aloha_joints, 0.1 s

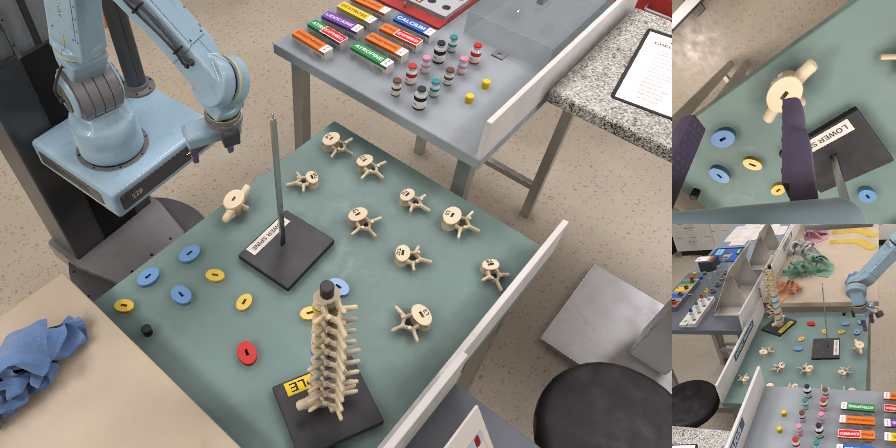R joints 13 14 20 122 -15 64 16, 412 47 152, -18 10 -98, 47 88 1, 59. Torso joints 385. Base. Camera 1070 -514 967, -35 51 -78, 81 59 2
[0.226, 0.245, 0.346, 2.126, -0.256, 1.112, 0.274, 0.82, 0.385, 0.000, 0.000, 0.000]

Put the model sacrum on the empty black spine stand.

[0.262, 0.304, 0.308, 2.093, -0.180, 1.149, 0.338, 0.78, 0.385, 0.000, 0.000, 0.000]
